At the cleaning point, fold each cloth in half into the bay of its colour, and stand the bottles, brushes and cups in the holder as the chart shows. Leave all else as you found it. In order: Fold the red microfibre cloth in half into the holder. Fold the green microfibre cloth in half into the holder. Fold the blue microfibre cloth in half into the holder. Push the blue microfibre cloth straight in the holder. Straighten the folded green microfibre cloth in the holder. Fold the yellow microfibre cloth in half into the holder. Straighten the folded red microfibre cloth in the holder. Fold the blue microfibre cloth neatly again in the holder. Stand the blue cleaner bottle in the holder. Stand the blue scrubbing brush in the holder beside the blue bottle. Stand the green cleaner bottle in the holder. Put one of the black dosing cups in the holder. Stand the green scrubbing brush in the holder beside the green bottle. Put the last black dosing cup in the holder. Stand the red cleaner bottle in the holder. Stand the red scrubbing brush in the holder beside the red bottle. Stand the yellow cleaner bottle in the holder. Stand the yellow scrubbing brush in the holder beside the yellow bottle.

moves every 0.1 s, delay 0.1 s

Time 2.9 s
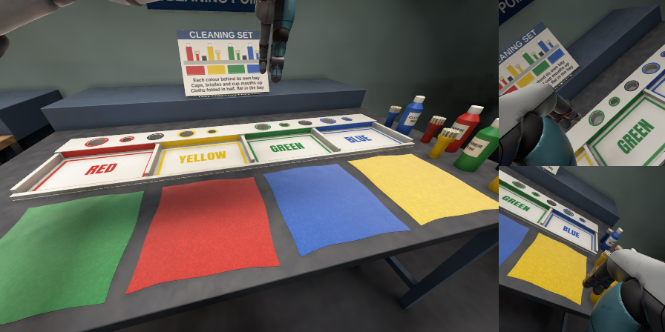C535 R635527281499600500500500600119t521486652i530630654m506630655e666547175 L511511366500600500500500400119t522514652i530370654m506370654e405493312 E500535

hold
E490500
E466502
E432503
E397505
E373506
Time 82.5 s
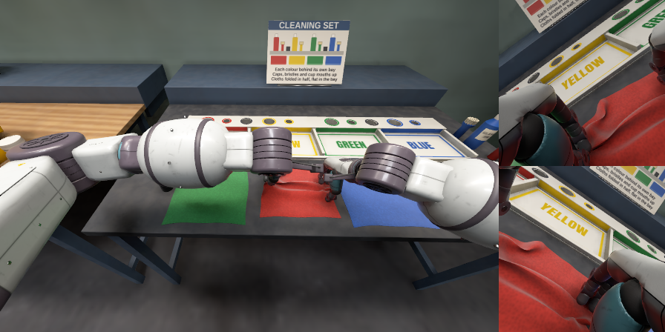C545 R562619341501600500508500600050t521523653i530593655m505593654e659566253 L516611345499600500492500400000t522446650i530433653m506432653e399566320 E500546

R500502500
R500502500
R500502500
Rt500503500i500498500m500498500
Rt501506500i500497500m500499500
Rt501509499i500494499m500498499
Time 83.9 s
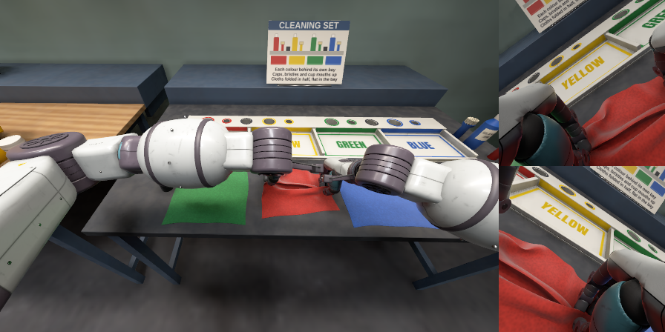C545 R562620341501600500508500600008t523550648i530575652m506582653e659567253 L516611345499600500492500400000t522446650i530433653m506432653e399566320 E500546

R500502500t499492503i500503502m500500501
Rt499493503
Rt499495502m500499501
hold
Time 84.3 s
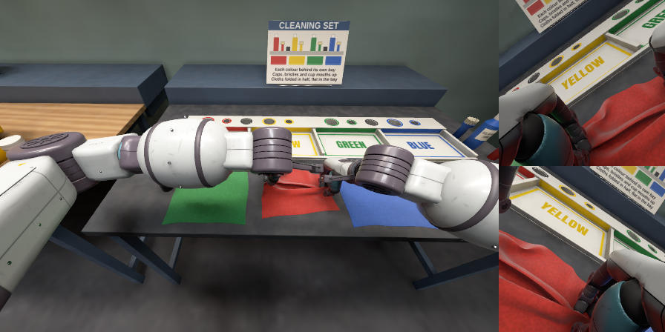C545 R562620341501600500508500600014t522544651i530576653m506581653e659567253 L516611345499600500492500400000t522446650i530433653m506432653e399566320 E500546

R500502500t499494501i500503501m500500501
Rt499491501i500505501m500502500
Rt499489501i500506501
R500502499t500490502i500506501m500503501
R500501500t500490502i500506501
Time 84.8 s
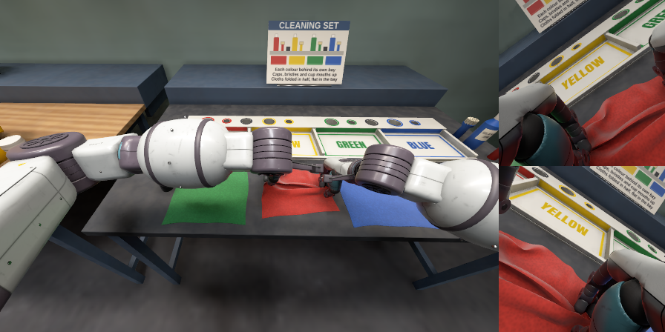C545 R562620341501600500508500600020t521539652i530579654m506581654e659567253 L516611345499600500492500400000t522446650i530433653m506432653e399566320 E500546

Rt500496502i500501501m500499501
R500502500t500502500i500499500m500499500
Rt501509498i500494499m500497499
Rt501514496i500490497m500495498
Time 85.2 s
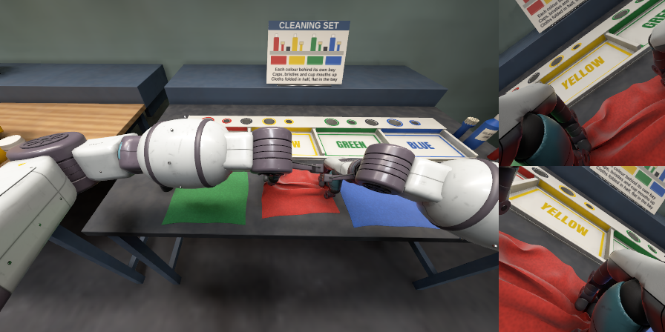C545 R562620341501600500508500600026t521536653i530582655m506582655e659567253 L516611345499600500492500400000t522446650i530433653m506432653e399566320 E500546

Rt502517495i500489497m500494498
R500501500t502516495i500489497m501494498
Rt501511497i500492498
Rt500506499
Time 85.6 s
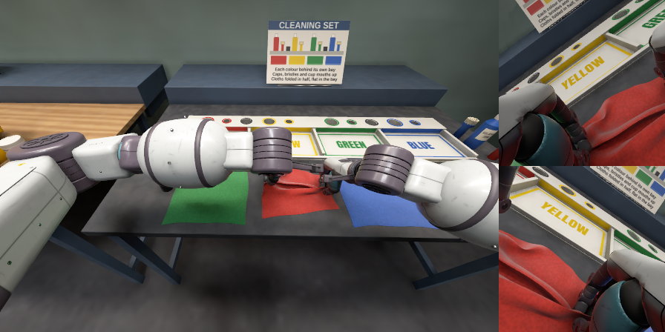C545 R562620341501600500508500600002t523552648i530572652m506576653e659567253 L516611345499600500492500400000t522446650i530433653m506432653e399566320 E500546

R500501500t500503500i500496499m500498500
R500502500t500500501i499498500m500499501
Rt499497502i500499501
R500502500t499495502i500501501m500500501
Rt499495502
R500503500t499495502i500502501
Rt499494502
Ri500503501
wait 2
Rt500498500i500500501m500499500
R500502500t500504499i500496500m500497500
Rt501511496i500492497m500495498
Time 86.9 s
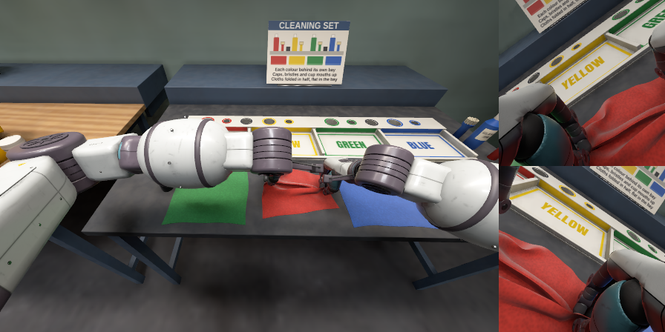C545 R562620341500600500508500600003t522550651i530571653m506574653e659567253 L516611345499600500492500400000t522446650i530433653m506432653e399566320 E500546

Rt502516495i500489496m500494498
Rm500494498
Rt501515494
Ri499488496
Rt501515494m500494498
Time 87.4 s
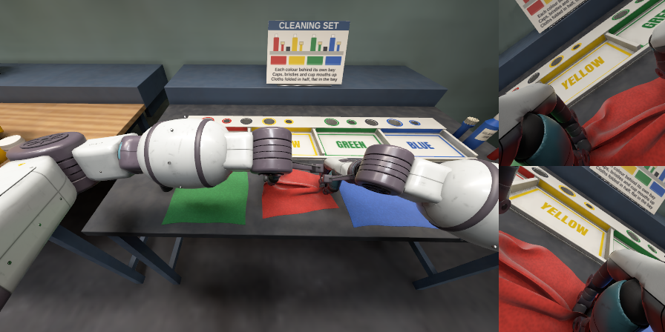C545 R562620341500600500508500600000t522551651i530570654m506571653e659567253 L516611345499600500492500400000t522446650i530433653m506432653e399566320 E500546

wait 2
R500500500t502516494i500487495 L500499500
R500496500499500501500 L501498500
R499491500 L501497500
R499487499 L501496500
R499486499 L501496500
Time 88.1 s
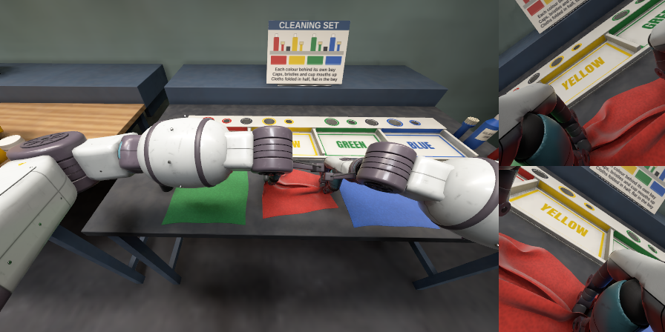C545 R562618341500600500508500600000t522551651i531570654m506570653e659566253 L516610345499600500492500400000t522446650i530433653m506432653e399566320 E500546

R499485500 L501496500
R500485500 L501495500
R500485500 L501494500
R499486500 L501492500
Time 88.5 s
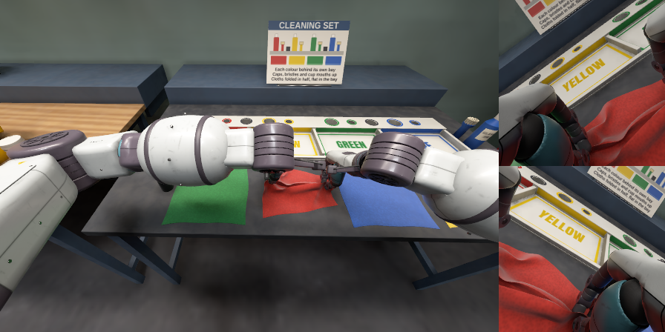C545 R562612341500600500508500600000t523551651i531570654m506570653e659565254 L516609345499600500492500400000t522446650i530433653m506432653e399565320 E500546

R499485500 L501490500
R500485500 L500488500
R500485500 L500487500
R500485500 L500486500e500489503
